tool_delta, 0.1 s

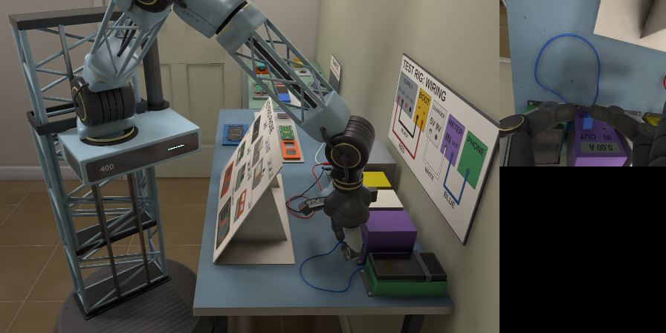R 216 620 749, 9 99 14, -17 -12 98, 17, tips 0 -21 158, 30 124 157, 0 19 160, -30 122 159. Base. Camera 683, 0 49 87, 100 -1 0

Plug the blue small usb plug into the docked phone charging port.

R504502508500499513500t500500500i500500500m500499500r500504496 B500500500
